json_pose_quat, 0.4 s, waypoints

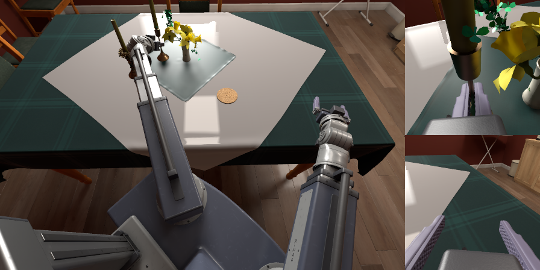R 657 10 891, 90 26 -34, 28 -96 0, 80. L 496 806 851, 75 42 -51, 49 -87 0, 6. Camera 9 48 1417, 37 35 -86, 69 -72 0
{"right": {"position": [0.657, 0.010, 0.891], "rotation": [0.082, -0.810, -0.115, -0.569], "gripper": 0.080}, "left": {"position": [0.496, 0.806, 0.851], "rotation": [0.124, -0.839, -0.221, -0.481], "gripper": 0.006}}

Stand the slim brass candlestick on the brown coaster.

{"left": {"position": [0.451, 0.809, 0.851], "rotation": [0.166, -0.816, -0.297, -0.468], "gripper": 0.000}}
